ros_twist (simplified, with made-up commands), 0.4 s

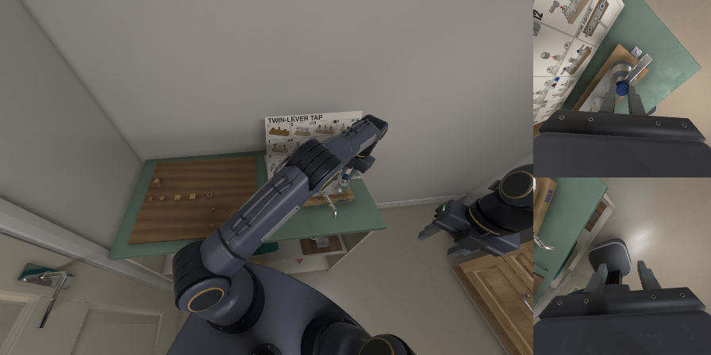R 358 -272 1130, 0 1 -100, -23 -97 -1, 53. L 610 -54 997, 0 0 -100, -42 -91 0, 19. Base. Head 25 52. Camera 41 31 1583, 56 27 -78, 43 -90 0

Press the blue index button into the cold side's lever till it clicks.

right_twist: {linear: {x: 0.000, y: 0.000, z: 0.000}, angular: {x: 0.00, y: 0.00, z: 0.00}}
right_gripper: {position: 0.053}
left_twist: {linear: {x: 0.000, y: 0.000, z: -0.018}, angular: {x: 0.00, y: 0.01, z: -0.01}}
left_gripper: {position: 0.000}
cmd_vel: {linear: {x: 0.000, y: 0.000}, angular: {z: 0.000}}
head: {pan: 0.00, tilt: 0.00}
